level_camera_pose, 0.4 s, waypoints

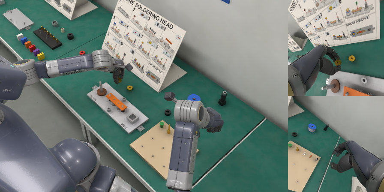R 193 905 653, 0 100 0, 74 0 67, 30, tips 15 24 124, 24 69 125, 6 69 125, -10 40 66, -22 39 59. L -119 1039 1036, 1 100 0, -27 0 -96, 18, tips 15 -29 124, 24 -63 126, 6 -62 125, -10 -42 56, -22 -42 51. Base. Camera 1097, 0 74 67, 100 0 0
R548726413500600500574500567030t500500500i500500500m500500500r500500500l500500500 L470760509501600500473500404018t500500500i500500500m500500500r500500500l500500500 B500500500

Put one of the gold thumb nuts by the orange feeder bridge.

Rt499500500i500501500m500501500 L467757501500600500522500402003t502486496i499509497m500506498r499498499l501501500
